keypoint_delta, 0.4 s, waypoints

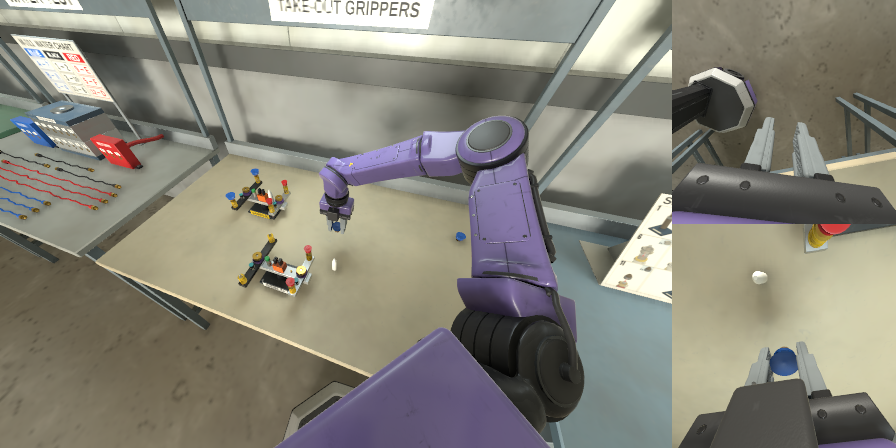R 4 563 485, 1 100 0, -96 1 29, 32. L -522 448 -32, 0 100 0, -72 0 70, 26. Base. Head -30 48. Camera 670, 0 75 66, 100 0 0

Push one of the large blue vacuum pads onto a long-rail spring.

R346465483489500503509499500 L500500500500500499500500500 B500500500
